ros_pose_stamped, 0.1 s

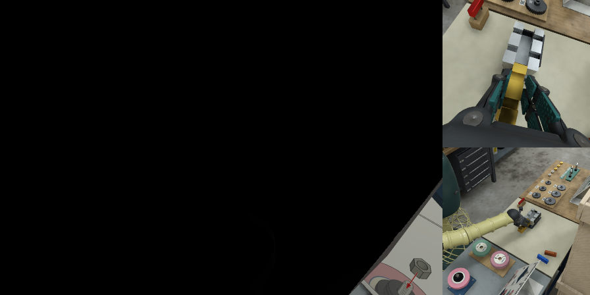R 771 -135 91, 21 54 -81, 93 -38 -1, 30. Camera 394 -668 357, 54 78 -30, 81 -58 -3
pose: {position: {x: 0.7714, y: -0.1355, z: 0.0906}, orientation: {x: -0.790, y: -0.530, z: -0.252, w: 0.175}}
gripper: {position: 0.0298}

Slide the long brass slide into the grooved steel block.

pose: {position: {x: 0.7726, y: -0.1291, z: 0.0942}, orientation: {x: -0.790, y: -0.531, z: -0.251, w: 0.177}}
gripper: {position: 0.0160}
